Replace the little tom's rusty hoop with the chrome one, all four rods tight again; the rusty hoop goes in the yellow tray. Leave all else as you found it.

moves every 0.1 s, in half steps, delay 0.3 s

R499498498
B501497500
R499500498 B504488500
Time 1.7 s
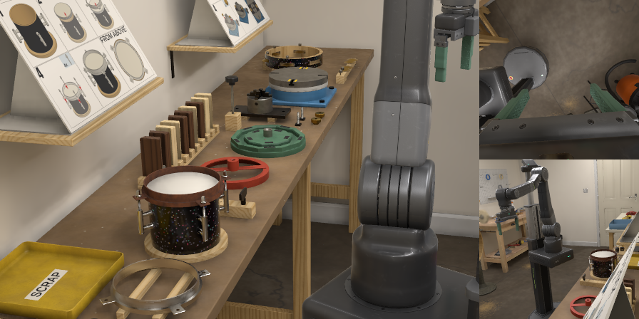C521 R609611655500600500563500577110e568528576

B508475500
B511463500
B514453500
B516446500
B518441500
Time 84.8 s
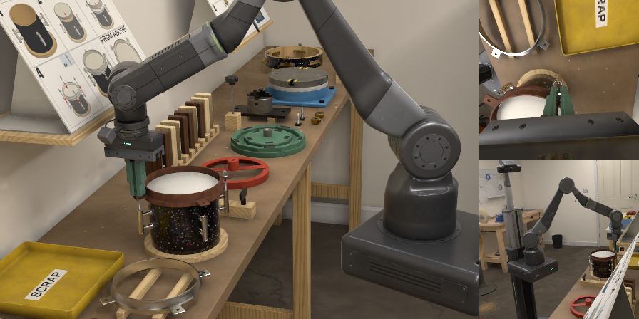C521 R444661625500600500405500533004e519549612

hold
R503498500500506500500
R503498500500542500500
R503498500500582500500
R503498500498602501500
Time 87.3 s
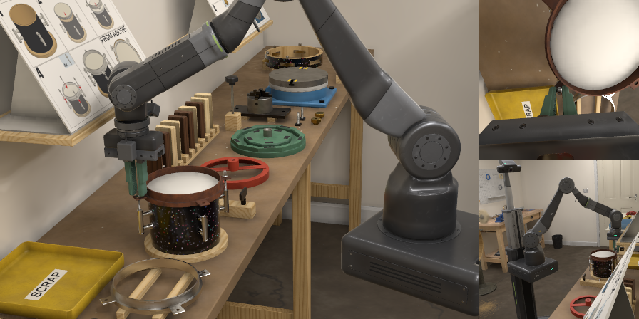C521 R444661625500600500595500470010e519549612

hold
hold
R502498499500494500500
R502498499500456500500
R503498500500416500500
R503498500500398500500
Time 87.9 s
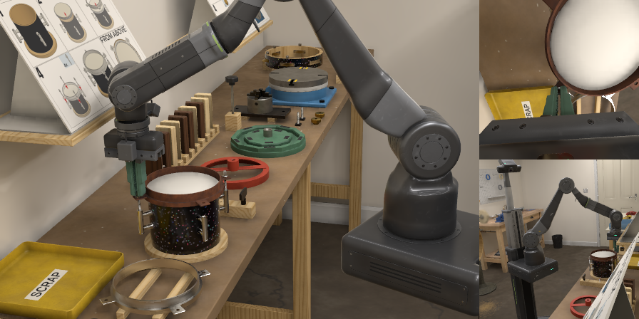C521 R444661625500600500596500471004e519549612

R503498500500394500500
R503498500500394500500
R502498499498394501500
R502498499498394501500
R503498500500394500500
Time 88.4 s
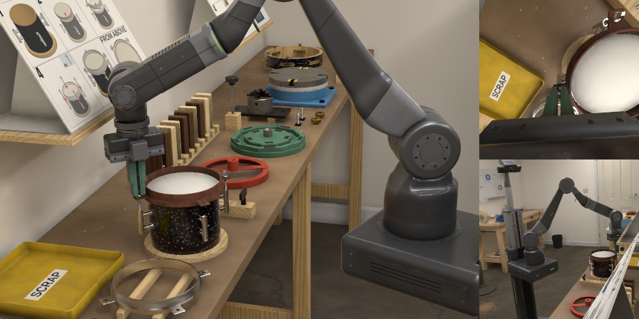C521 R444661625500600500588500548004e519549612

R503498500500394500500
R503498500500396500500
R503498500498396501500
R503498500498394501500
R503498500500394500500
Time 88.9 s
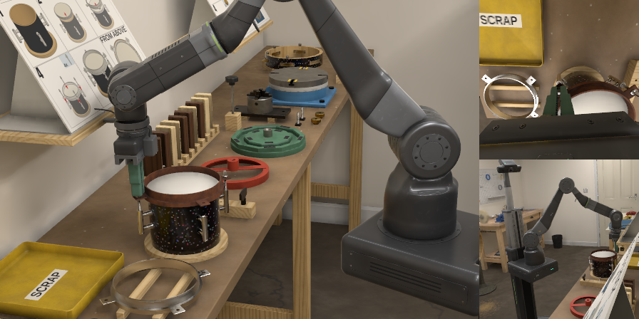C521 R444661625500600500508500600004e519549612

R503498500501394502500
R503498500500394500500
R503498500500402500510
R503498500500438500506
hold
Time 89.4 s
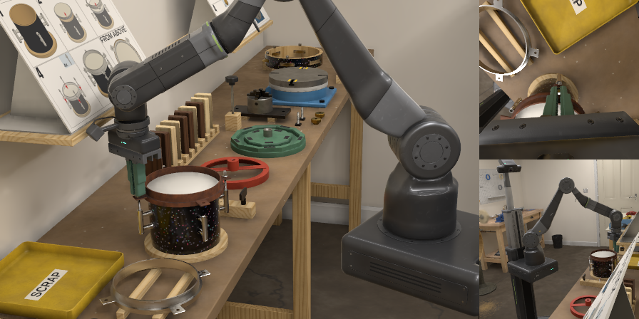C521 R444661625500600500422500562004e519549612

R503498500498496501500
R503498500
hold
R503498500500508500500
R503498500500544500500
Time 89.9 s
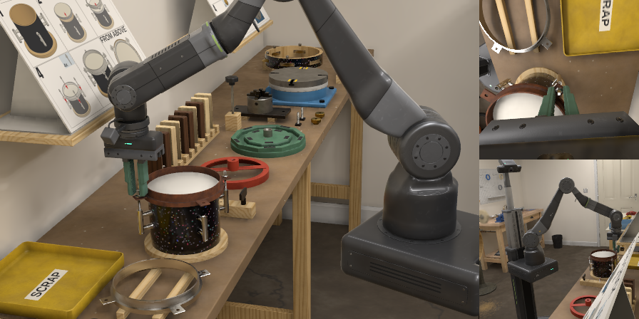C521 R444661625500600500404500529010e519549612

R503498500500584500500
R503498500500602500500
R503498500500604500500
R501498502500606500500
R501498502500606500500
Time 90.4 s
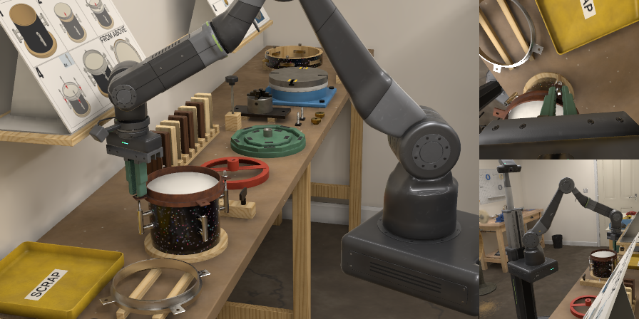C521 R444661625500600499424500565010e519549612

R503498500500606500500
R503498500500606500500
R503498500500606500500
R503498500500606500500
R503498500500606500500
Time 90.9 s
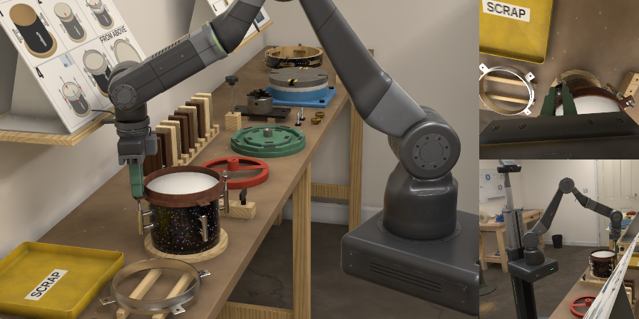C521 R444661625500600500512500599010e519549612

R503498500500604500500
R503498500500604500500
R503498500500606500500
R503498500500606500500
R503498500500598500500
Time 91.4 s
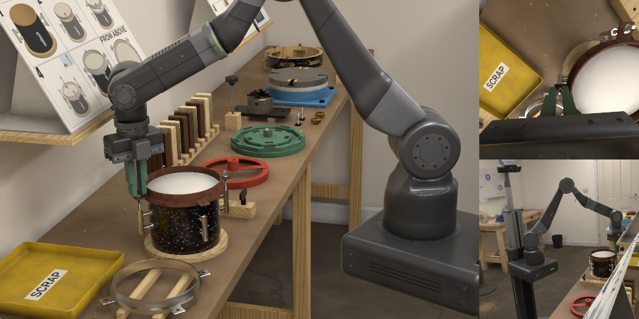C521 R444661625500600500589500545010e519549612

R503498500500562500500
hold
R503498500501504502500
R503498500501500502490
hold
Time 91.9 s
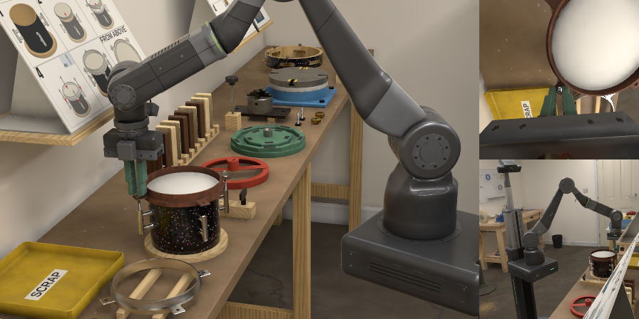C521 R444661625501600500596499471010e518549612

hold
hold
hold
hold
R503498500498456501500
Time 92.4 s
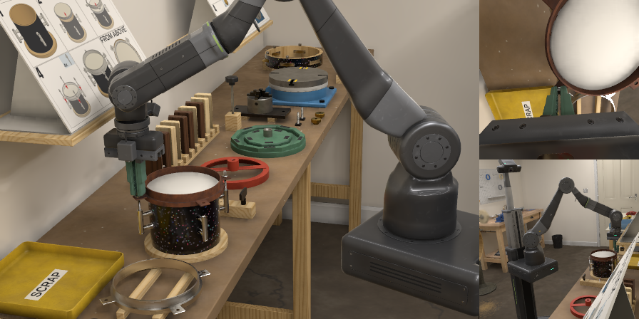C521 R444661625500600501596500471004e519549612

R503498500500414500500
R503498500500396500500
R501498502500394500500
R501498502500394500500
R501498502500396500500
R501498502500394500500
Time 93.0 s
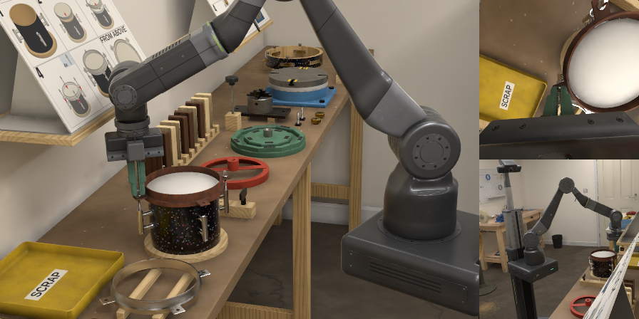C521 R444661625500600500595500530004e519548612

R500498500500394500500
R500498500500394500500
R500498500500394500500
R500498500498394501500
R500498500498394501500
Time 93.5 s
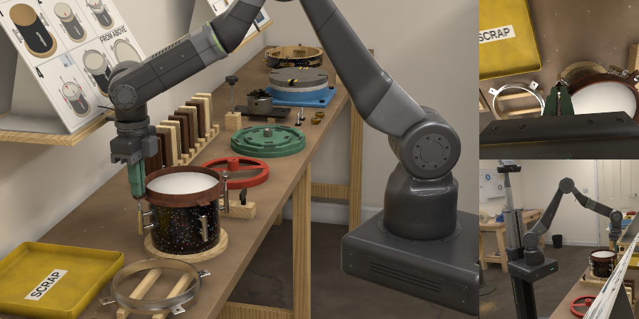C521 R444661625500600500528500596004e519549612

R500498500501394502500
R502498499501394502500
R502498499500396500500
R502498499498402501510
R502498499498438501506
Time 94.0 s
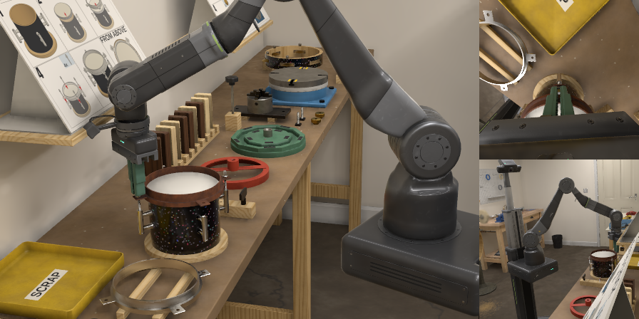C521 R444660625500600500435500576004e519549612

R502498499500478500500
R502498499500496500500
R503498500500506500500
R504498502500544500500
R504498502500584500500
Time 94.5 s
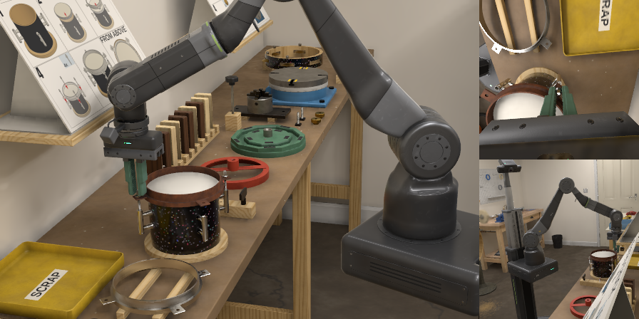C521 R444660625501600500404501529010e519549612

R503498500500602500500
R503498500501606502500
R503498500501606502500
R503498500500606500500
R503498500498606501500
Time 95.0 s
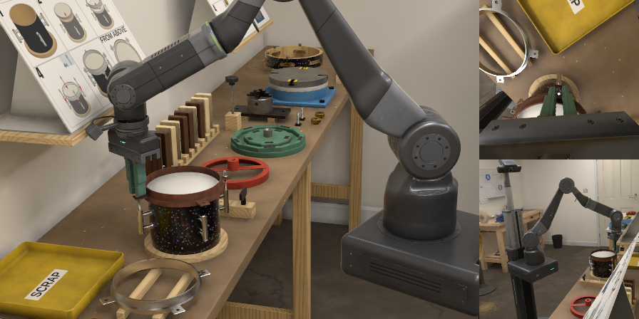C521 R444660625500600500438500579010e519549612

R503500500500606500500
R503498500500606500500
R503498500500604500500
R503498500500604500500
R503498500500606500500
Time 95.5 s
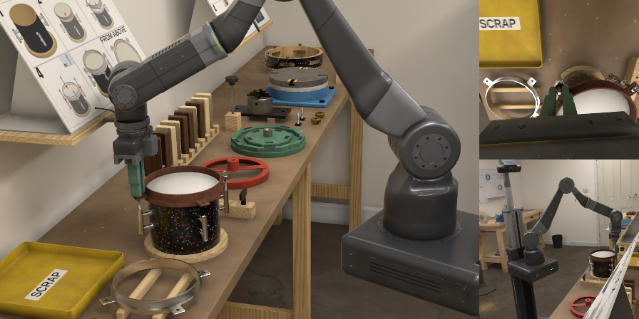C521 R444661625500600500531500595010e519549612

R503498500500606500500
R503498500500606500500
R503498500501606502500
R503498500501598502500
R503498500498562501500
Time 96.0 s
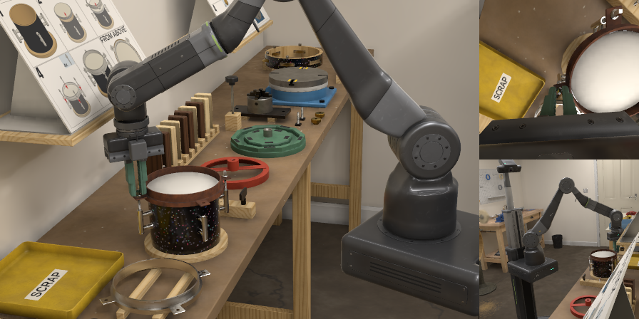C521 R444660625501600500596499527010e519549612

hold
R503498500500504500500
R503498500500500500490
hold
hold
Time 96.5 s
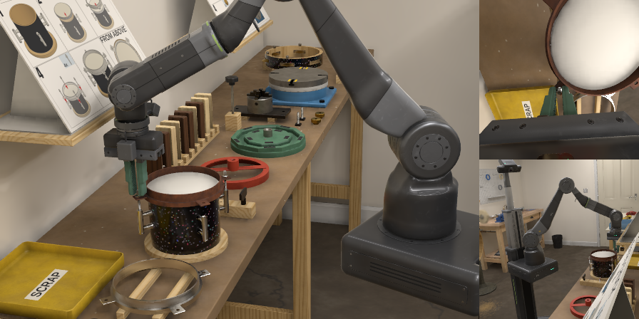C521 R444661625500600500596500470010e519549612

hold
hold
hold
R503498500501492502500
R503498500501456502500
R503498500500418500500
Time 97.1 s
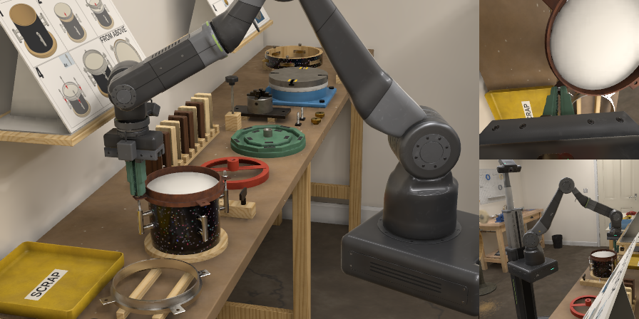C521 R444661625500600500596500470004e519549612

R503498500500400500500
R503498500500396500500
R501498502500394500500
R501498502500394500500
R501498502500394500500
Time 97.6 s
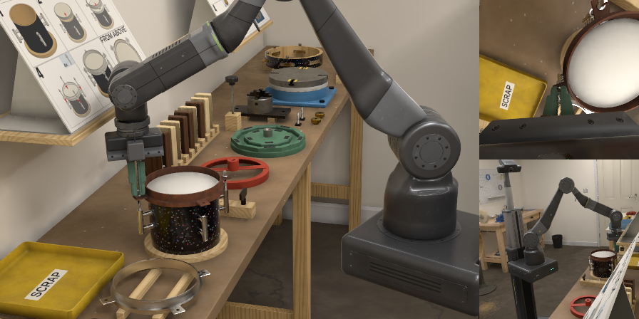C521 R444661625500600500595500530004e519548612

R502498499500394500500
R502498499500394500500
R502498499498394501500
R501498502498394501500
R501498502500394500500
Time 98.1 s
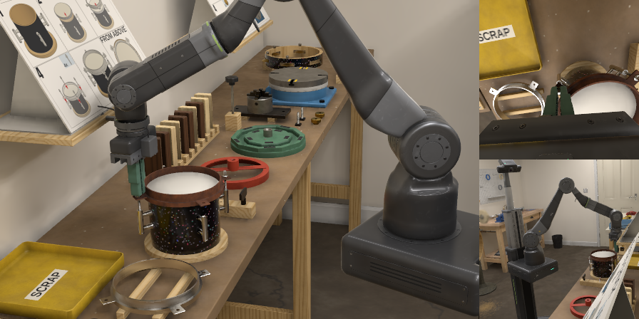C521 R444660625500600500528500596004e519549612

R502498499501394502500
R502498499500394503500
R502498499498394501500
R502498499500402500510
R502498499500438500506
